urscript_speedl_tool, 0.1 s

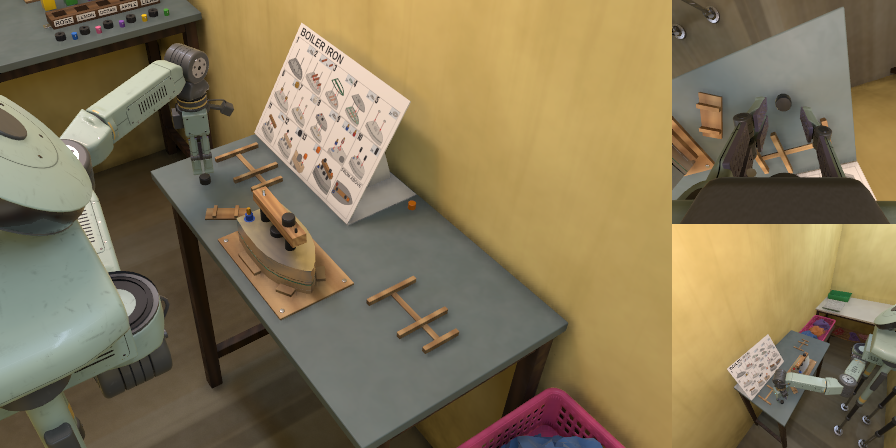R -305 959 1291, 0 100 0, -24 0 97, 43. Base. Camera 1023, 0 67 75, 100 0 0

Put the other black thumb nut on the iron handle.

speedl(in_tool([-0.004, -0.001, 0.057, 0.00, 0.00, 0.00]), a=5)
rq_move(164)
set_base([0.000, 0.000, 0.00])
